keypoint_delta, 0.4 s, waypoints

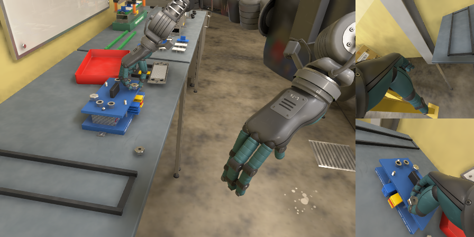R -129 444 861, 1 100 0, -94 1 -35, 22, tips 16 29 124, 24 65 125, 5 65 125, -10 41 58. L 146 304 325, 0 100 0, 85 0 53, 96, tips 15 12 123, 21 -106 124, 4 -106 125, -13 -107 122. Base. Camera 533, 3 56 83, 100 -5 0

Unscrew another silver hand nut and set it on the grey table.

R499499500475500506524499490t501518494i498490497m500493498r500501498 L500500499500499501500499501 B500500500
